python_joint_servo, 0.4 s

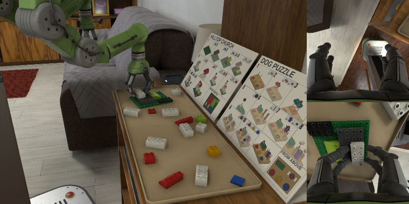R joints -21 -9 46 62 138 121 -12, 465 -52 50, 1 0 -100, -99 15 -1, 40, tips 18 -28 147, 18 28 147, -18 28 147, -18 -28 147. L joints 22 -37 82 70 65 -154 133, 393 321 189, 0 0 -100, 0 -100 0, 126, tips 18 74 147, 18 -74 147, -18 -74 147, -18 74 147. Torso joints 748. Base. Camera -147 -1058 523, 52 75 -41, 83 -56 0
right.servo_j([-0.367, -0.165, 0.801, 1.078, 2.411, 2.113, -0.204])
right.gripper.move(0.040)
right.move_thumb(0.018, -0.028, 0.147)
right.move_index(0.018, 0.028, 0.147)
right.move_middle(-0.018, 0.028, 0.147)
right.move_ring(-0.018, -0.028, 0.147)
left.servo_j([0.376, -0.646, 1.424, 1.229, 1.132, -2.682, 2.327])
left.gripper.move(0.126)
left.move_thumb(0.018, 0.074, 0.147)
left.move_index(0.018, -0.074, 0.147)
left.move_middle(-0.018, -0.074, 0.147)
left.move_ring(-0.018, 0.074, 0.147)
torso.move(0.748)
base.move(0.000, 0.000, 0.000)

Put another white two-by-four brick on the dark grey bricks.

right.servo_j([-0.339, -0.197, 0.862, 1.096, 2.368, 2.186, -0.258])
right.gripper.move(0.069)
right.move_thumb(0.018, -0.044, 0.147)
right.move_index(0.018, 0.044, 0.147)
right.move_middle(-0.018, 0.044, 0.147)
right.move_ring(-0.018, -0.044, 0.147)
